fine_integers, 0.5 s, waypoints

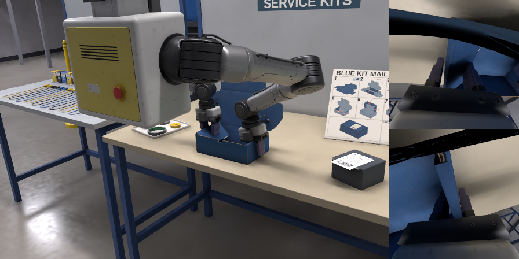R 481 -119 828, 0 -24 -97, 0 -97 24, 24. L 485 108 869, 0 -7 -100, 0 -100 7, 43. Base. Camera -694 -838 1416, 71 62 -33, 64 -77 -7
48074,-11936,82816,28990,27,24,2433,48538,10790,86928,30689,72,28,4291,0,0,0

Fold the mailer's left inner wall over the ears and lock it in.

47514,-11999,81822,28963,114,-17,2433,47994,11374,83993,32237,58,-26,3994,27,-8,5
